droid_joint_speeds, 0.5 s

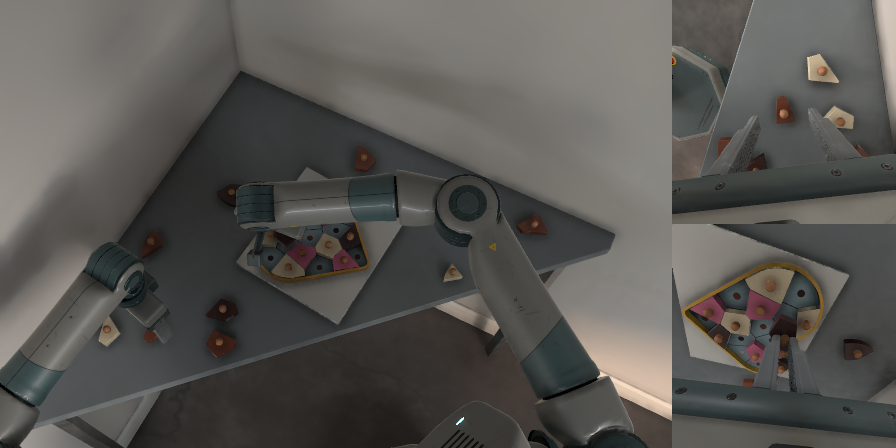R joints 99 -11 -100 72 -97 91 -65, 645 152 77, 30 -20 -93, 54 84 0, 13. L joints 88 74 -84 117 91 -94 -7, 493 439 59, 0 0 -100, 76 65 0, 74. Torso joints 604. Base. Camera 7 197 1374, 43 -10 -90, -17 -98 2

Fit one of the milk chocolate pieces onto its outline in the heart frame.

[-0.07, -0.01, -0.05, 0.00, -0.05, -0.06, 0.03, 0.93, -0.11, 0.00, -0.04, 0.00, -0.09, 0.12, -0.01, 0.80, 0.000, 0.000, 0.000, 0.000]
